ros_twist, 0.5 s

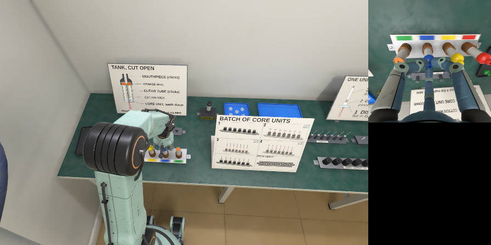R 383 -44 114, 6 9 -99, 51 85 10, 9, tips 0 -12 146, 11 6 147, -12 5 147. Base. Camera -42 -171 996, 54 3 -84, 3 -100 -2

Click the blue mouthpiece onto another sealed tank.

twist: {linear: {x: 0.001, y: 0.001, z: -0.011}, angular: {x: 0.00, y: 0.00, z: 0.00}}
gripper: {position: 0.000}
thumb: {thumb_x: 0.000, thumb_y: 0.000, thumb_z: 0.000}
index: {index_x: 0.000, index_y: 0.000, index_z: 0.000}
middle: {middle_x: 0.000, middle_y: 0.000, middle_z: 0.000}
cmd_vel: {linear: {x: 0.000, y: 0.000}, angular: {z: 0.000}}
